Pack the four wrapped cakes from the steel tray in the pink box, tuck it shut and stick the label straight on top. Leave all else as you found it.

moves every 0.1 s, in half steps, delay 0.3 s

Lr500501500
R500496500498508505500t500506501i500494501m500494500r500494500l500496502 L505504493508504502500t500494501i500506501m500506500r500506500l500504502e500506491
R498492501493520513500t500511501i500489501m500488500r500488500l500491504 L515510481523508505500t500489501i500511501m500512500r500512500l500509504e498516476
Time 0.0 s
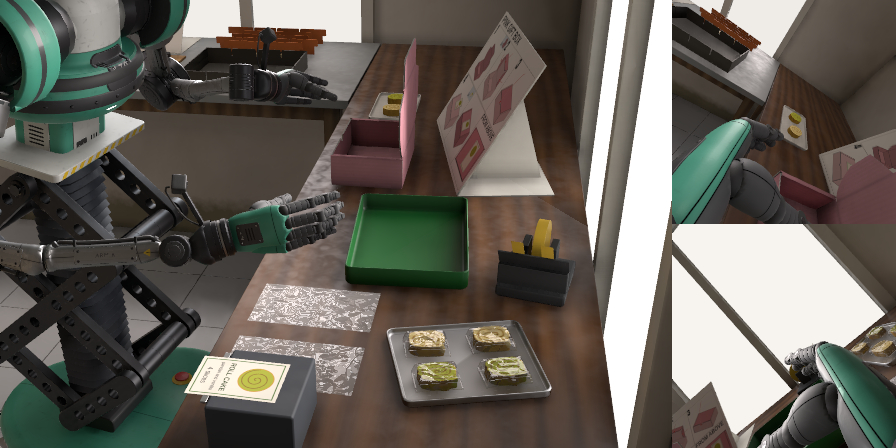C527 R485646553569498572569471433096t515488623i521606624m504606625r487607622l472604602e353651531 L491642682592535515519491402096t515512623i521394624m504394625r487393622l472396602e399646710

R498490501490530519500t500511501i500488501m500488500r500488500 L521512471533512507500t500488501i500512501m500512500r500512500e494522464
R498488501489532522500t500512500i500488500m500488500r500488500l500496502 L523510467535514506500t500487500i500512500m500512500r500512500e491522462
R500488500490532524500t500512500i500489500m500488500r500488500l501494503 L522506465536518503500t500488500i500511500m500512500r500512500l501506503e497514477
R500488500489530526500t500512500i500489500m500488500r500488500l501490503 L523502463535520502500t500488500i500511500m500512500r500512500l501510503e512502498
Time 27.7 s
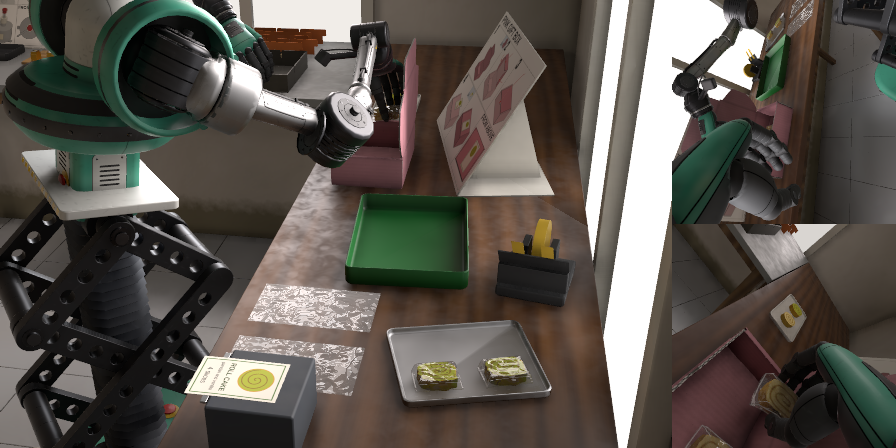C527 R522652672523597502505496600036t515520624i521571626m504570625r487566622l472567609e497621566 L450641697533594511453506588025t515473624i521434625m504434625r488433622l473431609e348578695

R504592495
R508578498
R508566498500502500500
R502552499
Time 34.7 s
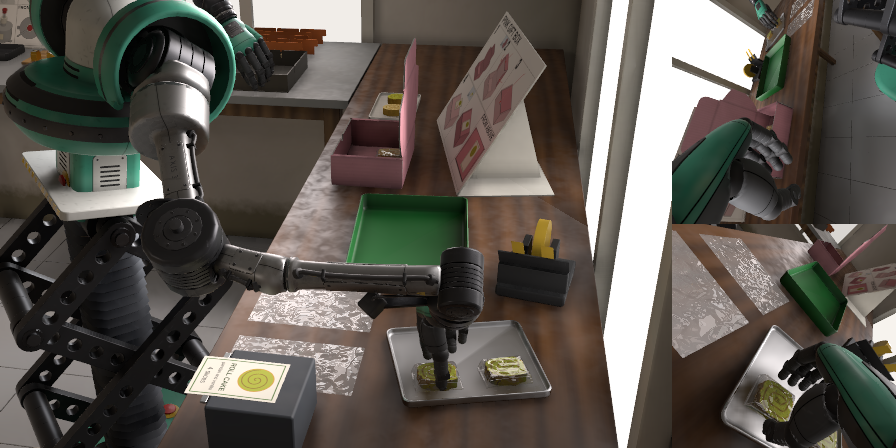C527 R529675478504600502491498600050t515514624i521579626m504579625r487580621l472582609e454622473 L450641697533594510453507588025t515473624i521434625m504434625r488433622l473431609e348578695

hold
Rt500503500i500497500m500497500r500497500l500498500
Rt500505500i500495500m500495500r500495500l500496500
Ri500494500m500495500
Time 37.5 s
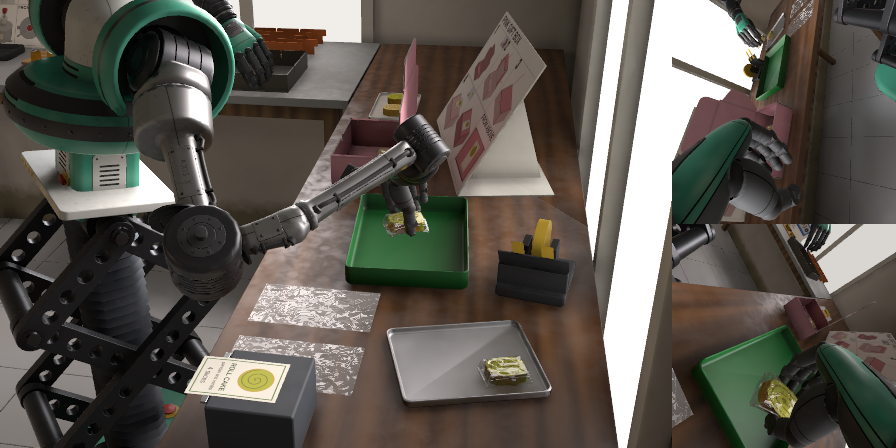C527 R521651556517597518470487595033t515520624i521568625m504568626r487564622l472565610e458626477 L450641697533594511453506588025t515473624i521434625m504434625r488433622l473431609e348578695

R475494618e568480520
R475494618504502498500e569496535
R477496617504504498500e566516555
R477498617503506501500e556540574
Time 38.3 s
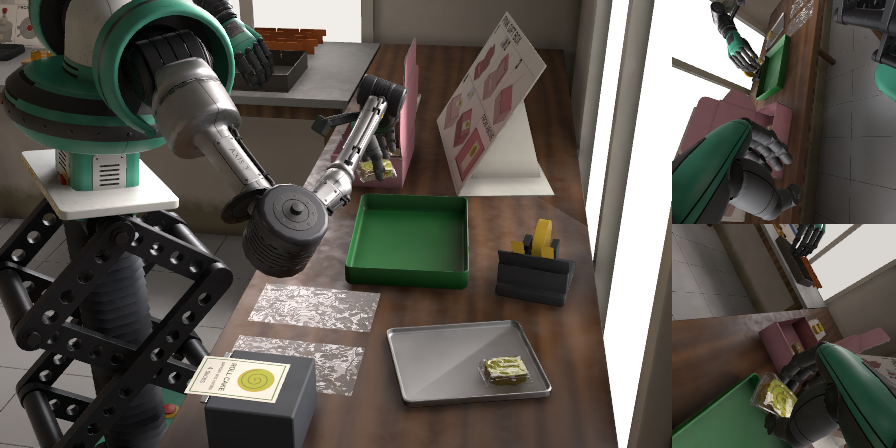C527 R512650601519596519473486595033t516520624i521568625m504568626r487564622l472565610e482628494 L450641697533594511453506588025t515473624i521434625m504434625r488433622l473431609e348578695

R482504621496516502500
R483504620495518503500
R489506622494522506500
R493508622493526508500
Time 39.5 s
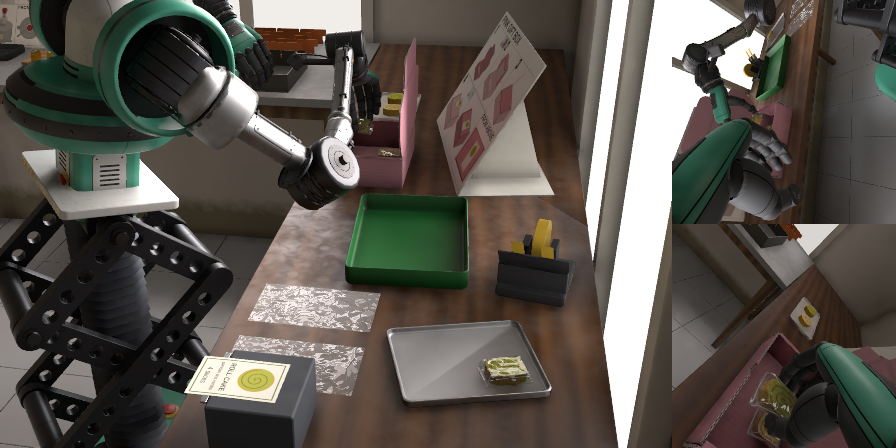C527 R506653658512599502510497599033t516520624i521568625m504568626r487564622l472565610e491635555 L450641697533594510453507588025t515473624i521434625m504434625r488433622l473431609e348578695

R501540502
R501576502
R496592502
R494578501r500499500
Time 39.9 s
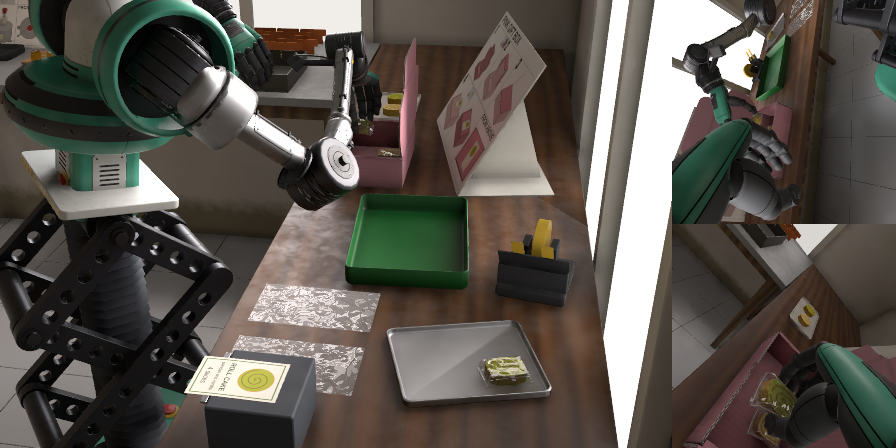C527 R506655658513599502510496599033t516520624i521568625m504568626r487564622l472565610e490636555 L450641697533594510453507588025t515473624i521434625m504434625r488433622l473431609e348578695

R494564501
R497550499i500499500
R498530501t499500500i500502500m500502500r500503500l500503500
Rt499497500i500506500m500506500r500510500l500510500
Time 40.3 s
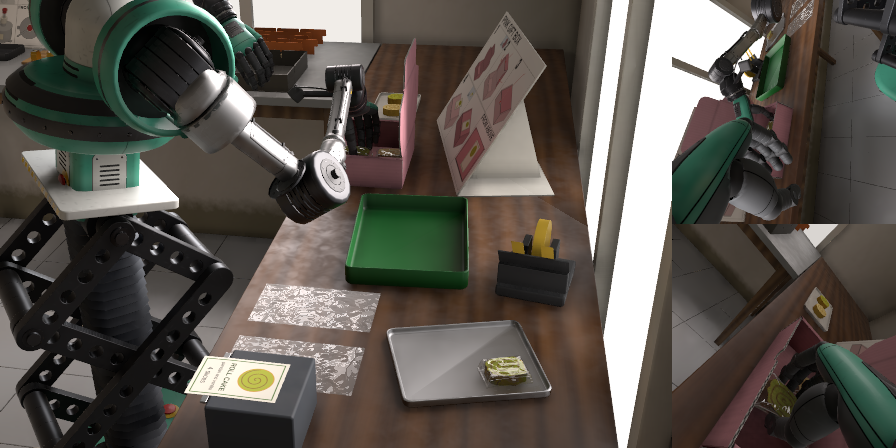C527 R506672659512599502510497599033t516520624i521568625m504568626r487564622l472565610e486640552 L450641697533594510453507588025t515473624i521434625m504434625r488433622l473431609e348578695

R500500500t500496500i500509500m500509500r501513500l500512500
Rt500496500r501511500l500512500
hold
Rt500499500
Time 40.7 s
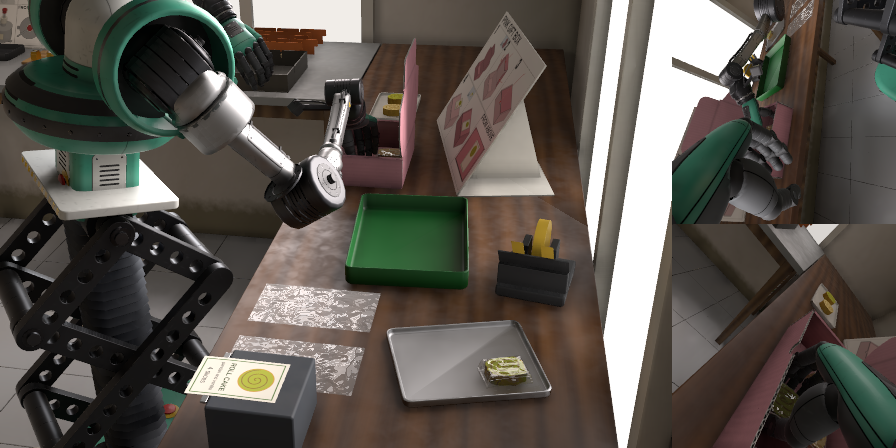C527 R505676659513599502510497599041t515518624i521574625m504574626r487572622l472574610e485641552 L450641697533594510453507588025t515473624i521434625m504434625r488433622l473431609e348578695

hold
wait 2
R499454498
R500408496t500499500i500502500m500502500r500502500l500501500
R500384479502494499500
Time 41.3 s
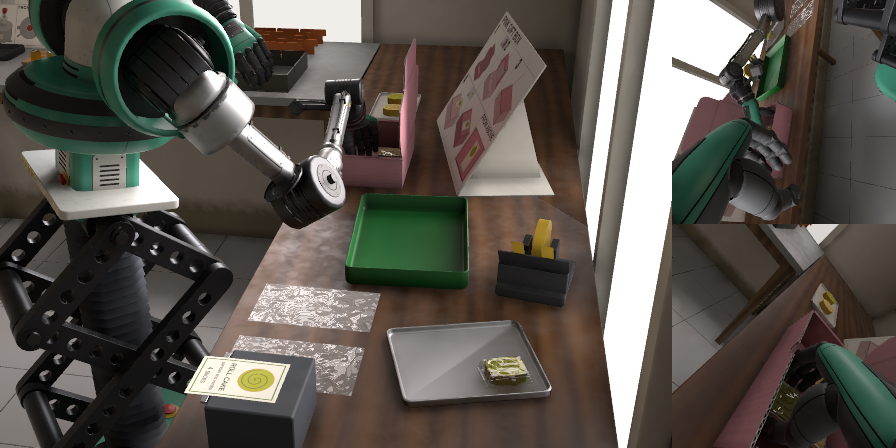C527 R505675659513599502510497599047t515516624i521578625m504578626r488578622l472580610e485641552 L450641697533594510453507588025t515473624i521434625m504434625r488433622l473431609e348578695

R498392458504488498500
R498400437504484495500t500499500
R503408426504482495500
R507416417504482495500
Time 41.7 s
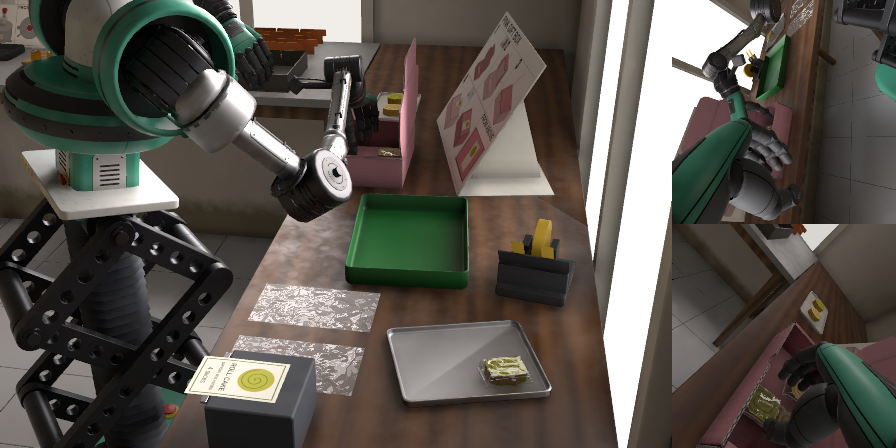C527 R505658656513599504507495600049t515515624i521579625m504579626r488580622l472581610e490637550 L450641697533594510453507588025t515473624i521434625m504434625r488433622l473431609e348578695

R512424409504482495500
R516434403503484496500
R522444397503484496500
R526458393503486496500
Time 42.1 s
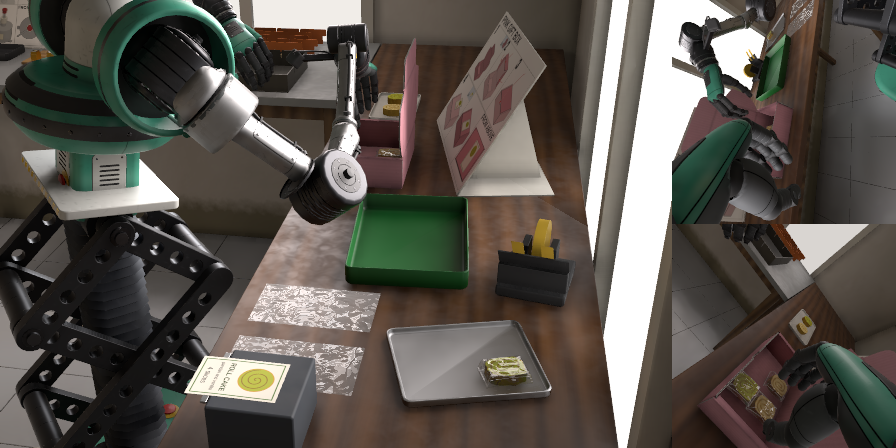C527 R506640641516598510495491599050t515514624i521579625m504580626r488580622l472581610e495634538 L450641697533594510453507588025t515473624i521434625m504434625r488433622l473431609e348578695

R531468390503488496500
R533480389500490496500
R535488388498492496500
R537498387498492496500
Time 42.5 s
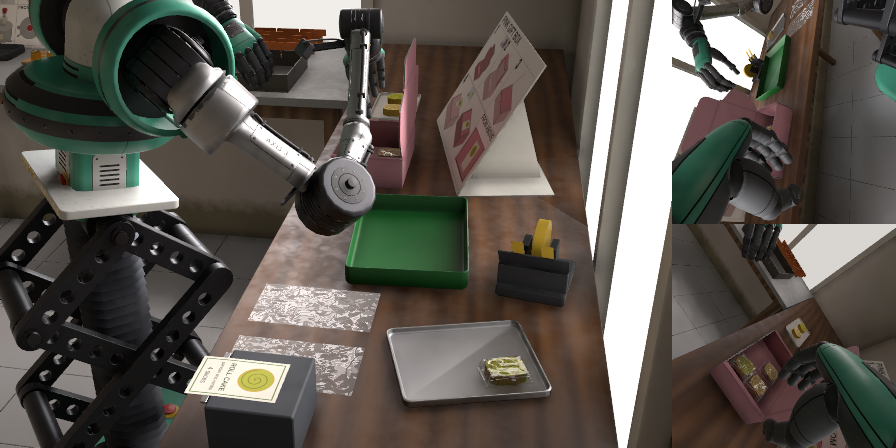C527 R512629618519597515484488598050t515514624i521579625m504580626r488580622l472581610e495631520 L450641697533594510453507588025t515473624i521434625m504434625r488433622l473431609e348578695

R538504389498494496500e458482409
R538512389498496496500e451486417
R538516389498498496500e446490429
R538520389495500496500e444498442
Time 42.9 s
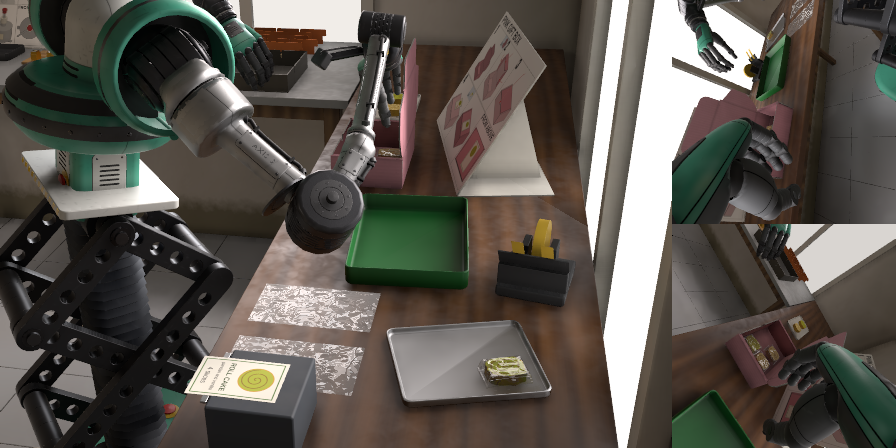C527 R519628595521596516478489597050t515514624i521579625m504580626r488580622l472581610e489627500 L450641697533594510453507588025t515473624i521434625m504434625r488433622l473431609e348578695

R538522389
R537526391496502497500
R537528391496502497500
R536530390494502497500
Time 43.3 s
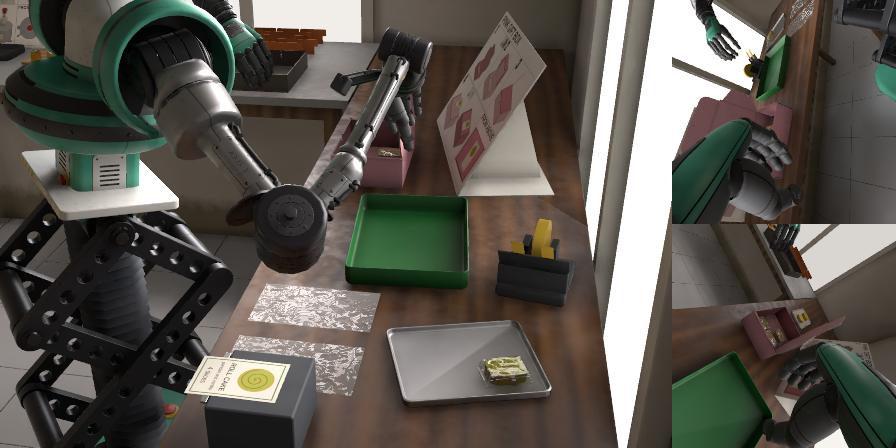C527 R526631576524596515477490597050t515514624i521579625m504580626r488580622l472581610e477627488 L450641697533594510453507588025t515473624i521434625m504434625r488433622l473431609e348578695

R536530390494502497500
R534532391494504497500
R532532392494506497500
R531532390492506498500
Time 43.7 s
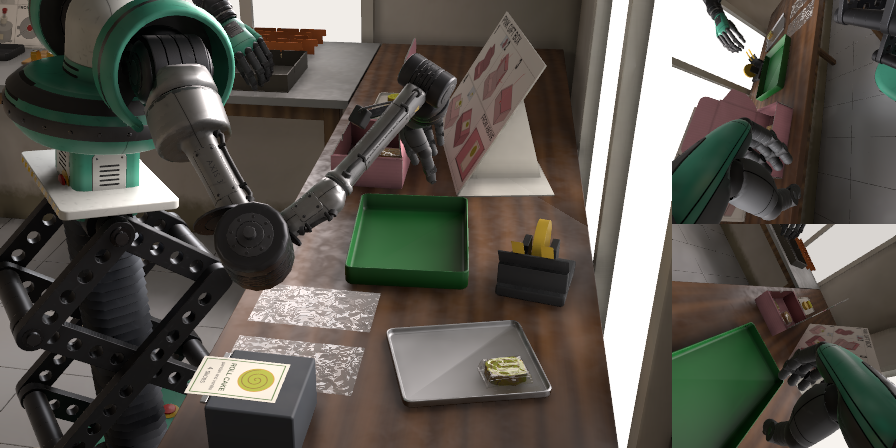C527 R533636554526596513478493597050t515514624i521579625m504580626r488580622l472581610e468630484 L450641697533594510453507588025t515473624i521434625m504434625r488433622l473431609e348578695

R530532388493506499500
R530534388493506499500
R529534389494506497500
R529532389494508497500
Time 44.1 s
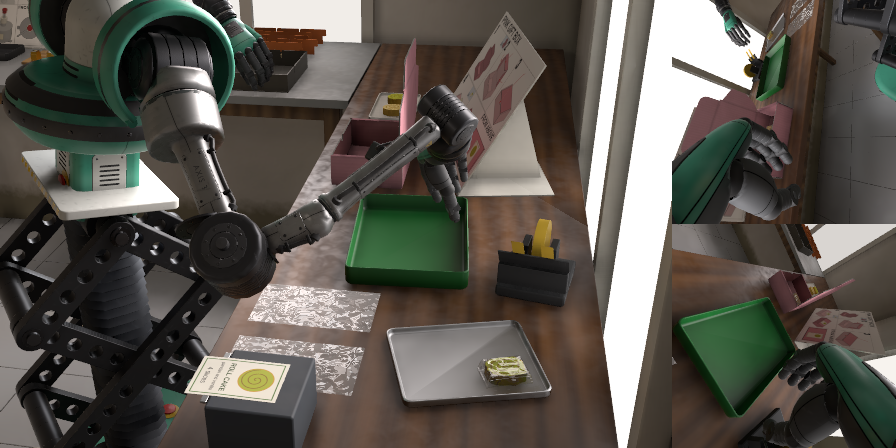C527 R540642532528596509481497598050t515514624i521579625m504580626r488580622l472581610e463631483 L450641697533594510453507588025t515473624i521434625m504434625r488433622l473431609e348578695

R526532388492508498500
R526532388492508498500
R524532389492508498500
R523530387492510498500
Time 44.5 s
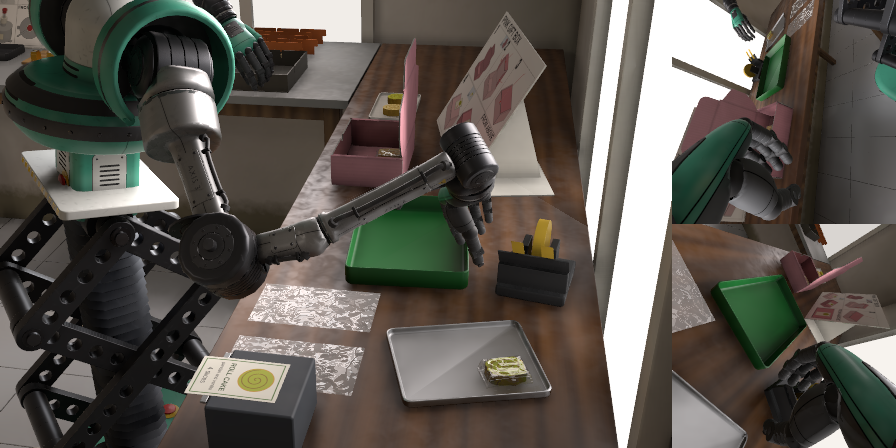C527 R546649510530595504485500599050t515514624i521579625m504580626r488580622l472581610e462629481 L450641697533594510453507588025t515473624i521434625m504434625r488433622l473431609e348578695

R522528393493508499500
R515518431495506498500
R505508472
hold
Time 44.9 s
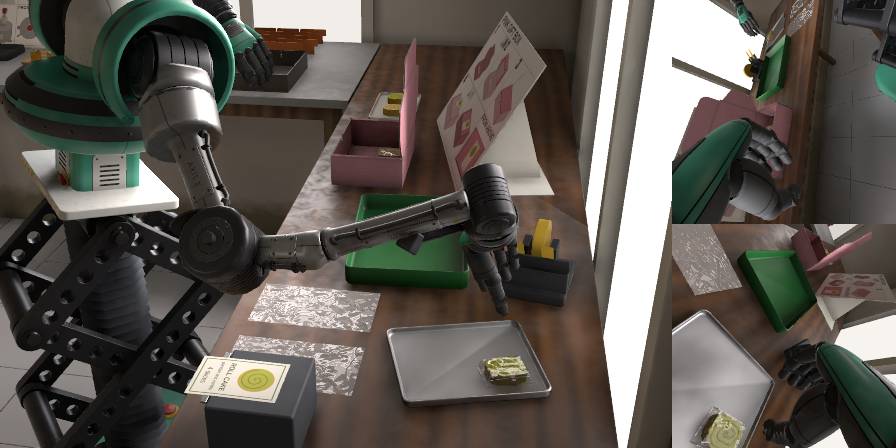C527 R551655484531595498491505599050t515514624i521579625m504580626r488580622l472581610e464625479 L450641697533594510453507588025t515473624i521434625m504434625r488433622l473431609e348578695

hold
R504530498502500517500
R505558497507500530500
R505570497507500535500
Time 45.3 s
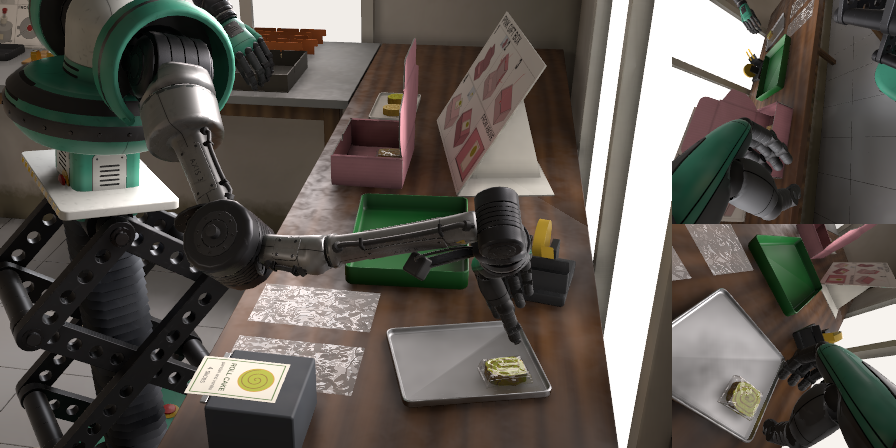C527 R552656481532595496493507599050t515514624i521579625m504580626r488580622l472581610e464624479 L450641697533594510453507588025t515473624i521434625m504434625r488433622l473431609e348578695

R504564498507500530500
R502554499505500522500
R502544499504500516500
R502526499
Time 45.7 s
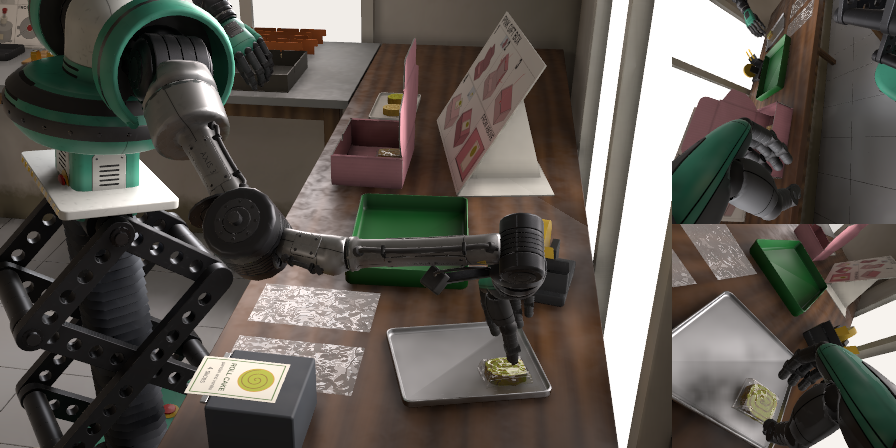C527 R552668481513599500492501600050t515514624i521579625m504580626r488580622l472581610e475619481 L450641697533594510453506588025t515473624i521434625m504434625r488433622l473431609e348578695

R502510499499500503500
hold
hold
Rt500503500i500497500m500497500r500497500l500499500
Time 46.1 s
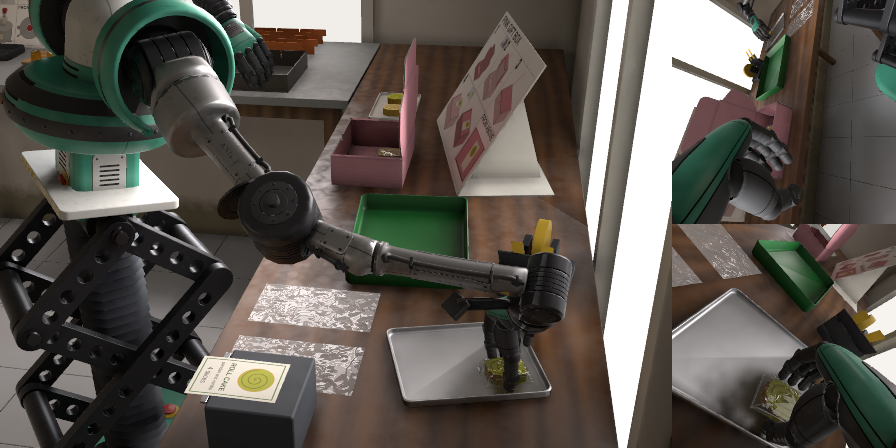C527 R552675481503600503492498600050t515514624i521579625m504580626r488580622l472581610e480618484 L450641697533594510453507588025t515473624i521434625m504434625r488433622l473431609e348578695

Rt500505500i500495500m500494500r500495500l500497500
Rt500505500r500495500
Rt500504500i500495500m500494500r500495500l500497500
Rt500504500i500496500l500497500
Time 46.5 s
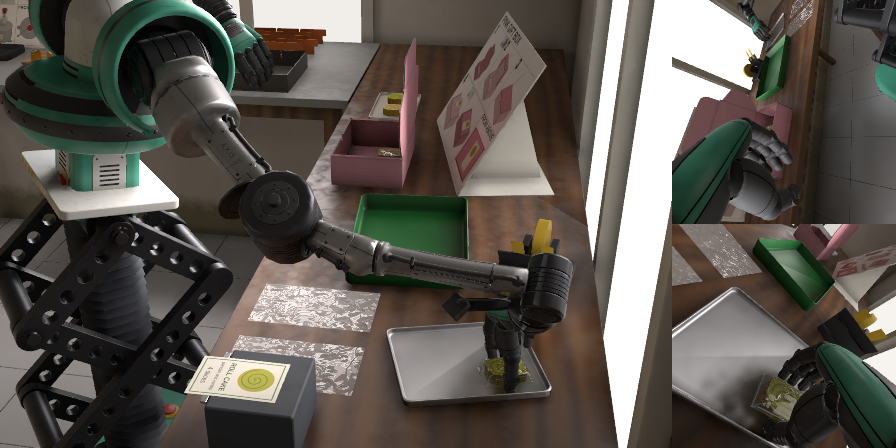C527 R552675481503600502492498600043t515517624i521576625m504576626r488576622l472579610e480618484 L450641697533594510453507588025t515473624i521434625m504434625r488433622l473431609e348578695

Rt500501500i500499500m500499500r500494500l500492500
R498494501t500502500m500499500r500494500l500492500
R497466504i500499500
R496436514i500499500
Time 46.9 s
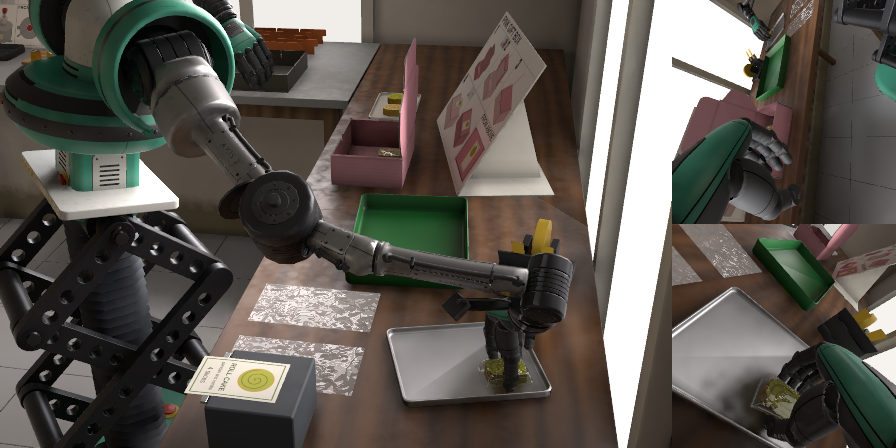C527 R552675481503600502492498600038t515519625i521573625m504572626r488572622l472575610e480618484 L450641697533594510453507588025t515473624i521434625m504434625r488433622l473431609e348578695

R487430548503496496500m500499499
R475444584504494495500t500503499i500499500m500499499r500498499l501499500e450526484
R467456602506494494500
R467458607506496494500m500499500
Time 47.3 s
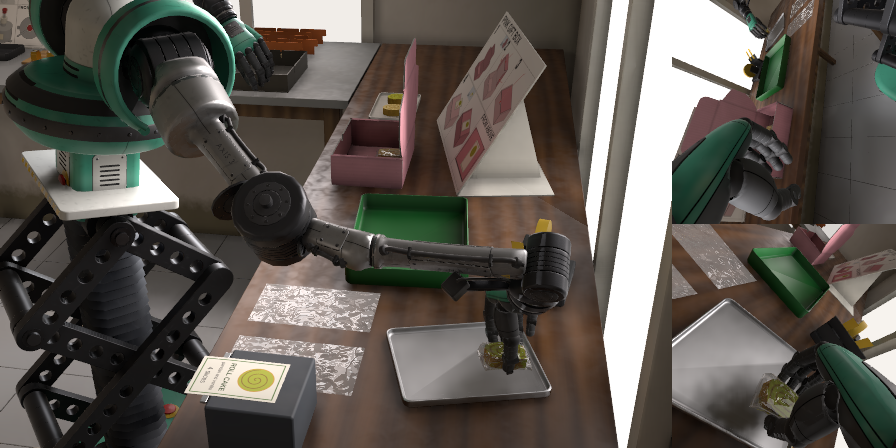C527 R551666485504600502491498600038t515519625i521573625m504572626r488568622l472569610e476618481 L450641697533594510453507588025t515473624i521434625m504434625r488433622l473431609e348578695

R467460607506496494500
R466460609506494494500
R466462609506494494500
R464464610506496494500
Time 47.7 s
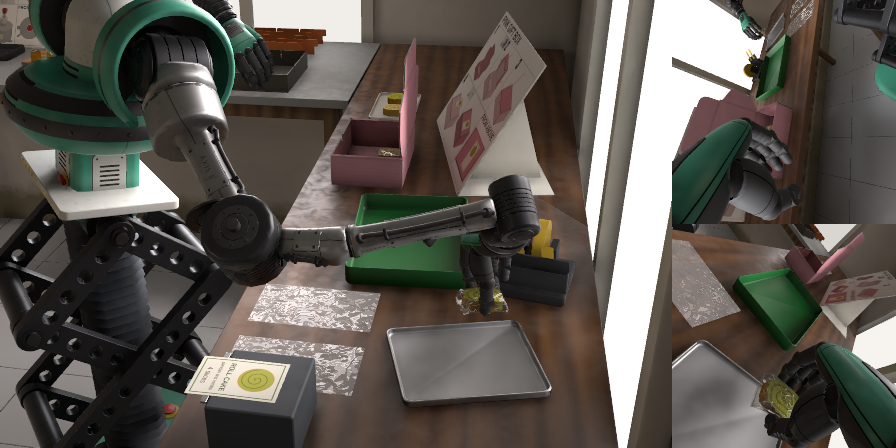C527 R545657506509599505487496599036t516520624i521572625m504571625r488567621l473569610e467626481 L450641697533594510453507588025t515473624i521434625m504434625r488433622l473431609e348578695

R463466609506496494500
R462468610506496494500
R462470611507496496500
R462470611507496496500
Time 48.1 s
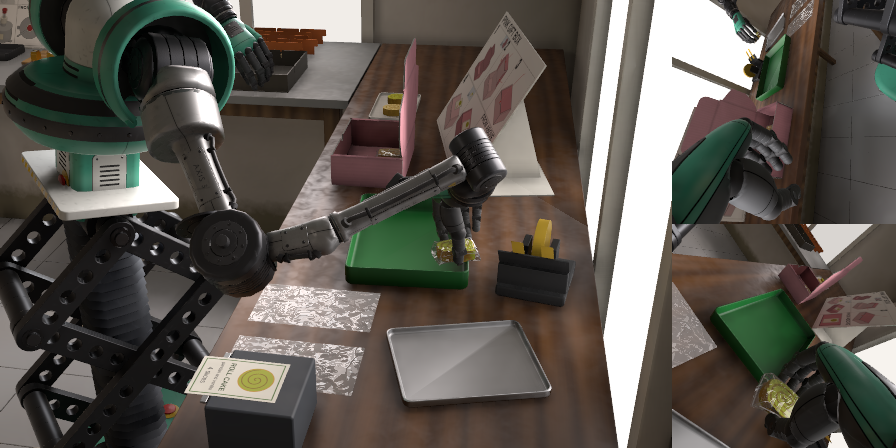C527 R538649528513599508484494598036t516520624i521572625m504571625r488567621l473569610e464631483 L450641697533594510453506588025t515473624i521434625m504434625r488433622l473431609e348578695

R462472611506496494500
R460476610506498494500
R460478610507498496500
R461480612507498496500
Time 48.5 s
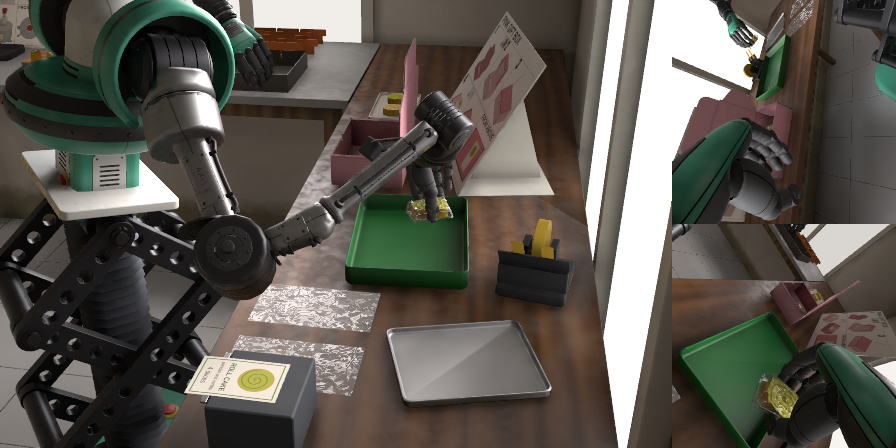C527 R530644550516598512481492598036t516520624i521572625m504571625r488567621l473569610e465633486 L450641697533594511453506588025t515473624i521434625m504434625r488433622l473431609e348578695

R462484614
R462486614504500495500
R462490614504502495500
R462492614
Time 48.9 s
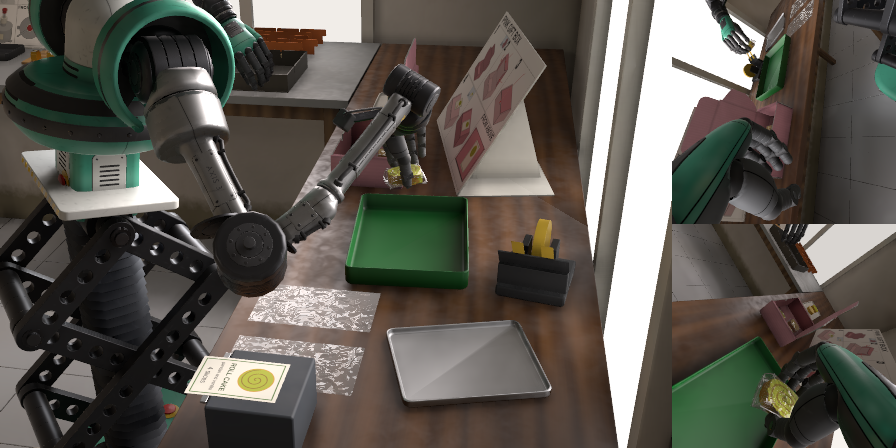C527 R521640575518597514479489597036t516520624i521572625m504571625r488567621l473569610e471633490 L450641697533594511453506588025t515473624i521434625m504434625r488433622l473431609e348578695

R463496616504504498500
R465500617504506500500
R470506616503506501500e535528595
R473508617500506500500
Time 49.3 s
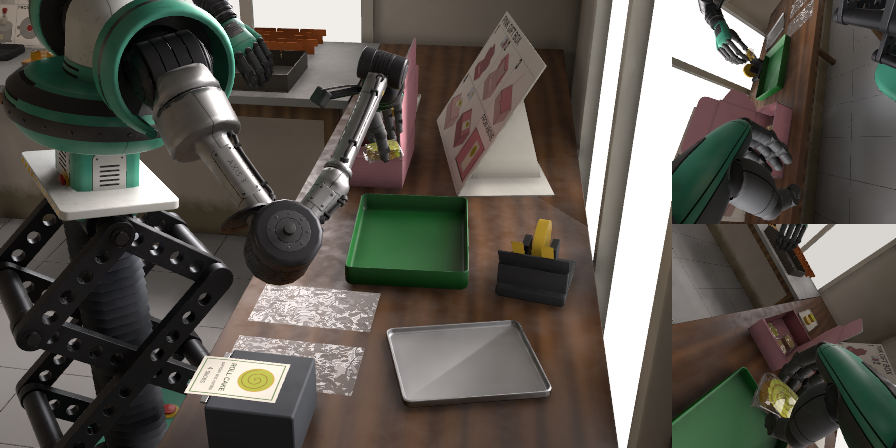C527 R514638595520597515481489598036t516520624i521572625m504571625r488567621l473569610e481634499 L450641697533594511453506588025t515473624i521434625m504434625r488433622l473431609e348578695

R476512620500508500500
R481516620501510502500
R486520621499510503500
R492520620497512504500
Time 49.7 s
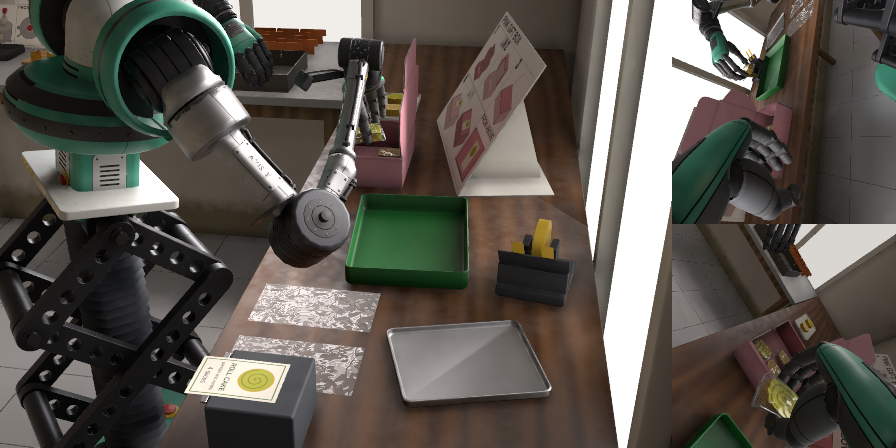C527 R508640619520597514486489598036t516520624i521572625m504571625r488567621l473569610e488638519 L450641697533594511453506588025t515473624i521434625m504434625r488433622l473431609e348578695

R497524620497514504500
R503526619497514504500
R507526619496514505500e501476602
R513526620496514505500e516450593
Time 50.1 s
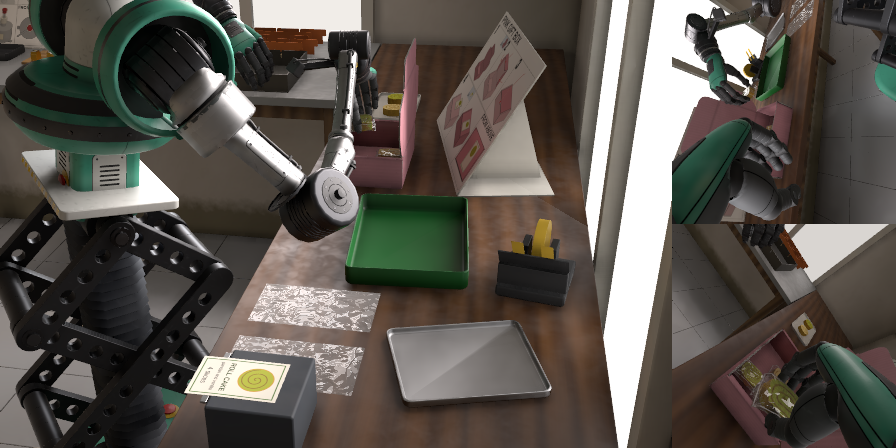C527 R506646645517598509496491600036t516520624i521572625m504571625r488567621l473569610e490639541 L450641697533594511453506588025t515473624i521434625m504434625r488433622l473431609e348578695

R519528619494516506500e518438592
R525526609496516505500
R518516570496510502500
R506504528
